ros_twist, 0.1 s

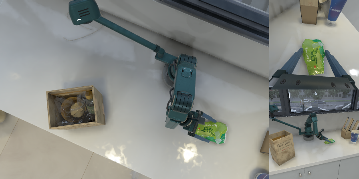R 179 218 29, -3 82 -57, 100 3 0, 80. Camera 307 -69 1187, -14 -7 -99, -40 92 -1

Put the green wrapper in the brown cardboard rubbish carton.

twist: {linear: {x: -0.006, y: -0.001, z: -0.038}, angular: {x: 0.00, y: 0.00, z: 0.00}}
gripper: {position: 0.080}
